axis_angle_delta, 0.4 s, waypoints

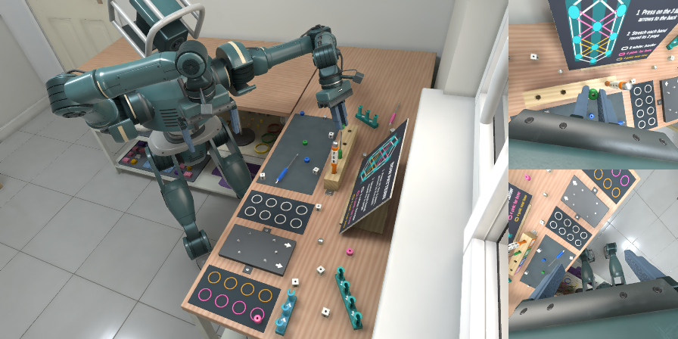R 416 -17 1100, 0 0 -100, 0 -100 0, 110. L 407 386 946, 40 1 -92, 27 -96 11, 17. Base. Camera 1105 -186 1638, -68 25 -69, 46 88 -13

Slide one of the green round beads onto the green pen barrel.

right position: 0.0 0.0 0.0
left position: -0.1 0.0 -0.6; gripper: 0.0
base: 0.0 0.0 0.0
